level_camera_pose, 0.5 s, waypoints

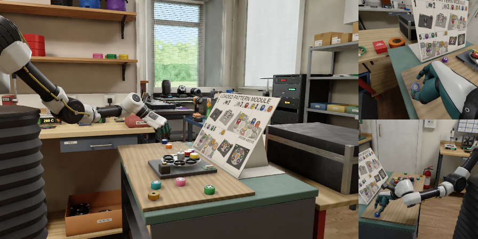R -74 257 1270, 24 86 45, 88 0 -47, 21, tips 15 21 124, 15 72 125, 7 43 74, -10 40 66, -22 39 60. Base. Camera 317, 0 14 99, 100 -1 0
R482564567524586545588500453021t500500500i500500500m500500500r500500500l500500500 B500500500

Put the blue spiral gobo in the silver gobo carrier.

R482571567524586545588500453014t500504500i499495500m500501500
